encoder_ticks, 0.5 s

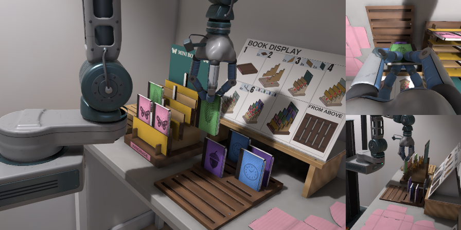R joints 15 -4 -10 116 1 74 -67, 490 -103 265, 1 -1 -100, 59 81 0, 12, tips 0 -15 156, 15 0 157, 0 15 157, -15 0 156. Torso joints 592. Base. Camera 2 -690 492, 50 79 -36, 86 -51 8
2223,2004,1929,3366,2062,2890,1291,12,0,-15,156,15,0,157,0,15,157,-15,0,156,592,0,0,2048

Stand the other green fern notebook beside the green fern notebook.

2068,1973,1841,3373,2071,2968,1476,0,0,-5,152,-2,0,148,0,-2,148,1,0,147,592,0,0,2048
